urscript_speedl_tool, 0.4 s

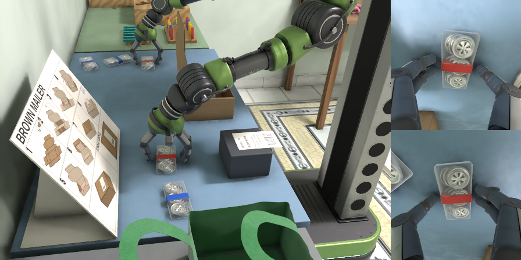R -187 598 1467, 2 99 -10, 99 0 16, 67, tips 0 -42 146, 12 41 146, -12 42 146. L -62 597 803, -1 99 11, -100 0 -7, 70, tips 0 45 146, 12 -42 147, -12 -42 146. Base. Camera 1416, 1 54 84, 100 -2 0

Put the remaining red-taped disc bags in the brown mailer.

speedl(in_tool([-0.001, 0.000, 0.001, 0.00, 0.00, 0.00]), a=5) # right
rq_move(149) # right
set_thumb([0.000, 0.014, 0.000]) # right
set_index([0.000, -0.008, 0.000]) # right
set_middle([0.000, -0.013, 0.000]) # right
speedl(in_tool([0.000, 0.000, 0.001, 0.00, 0.00, 0.00]), a=5) # left
rq_move(139) # left
set_thumb([0.000, -0.012, 0.000]) # left
set_index([0.000, 0.012, 0.000]) # left
set_middle([0.000, 0.014, 0.000]) # left
set_base([0.000, 0.000, 0.000])
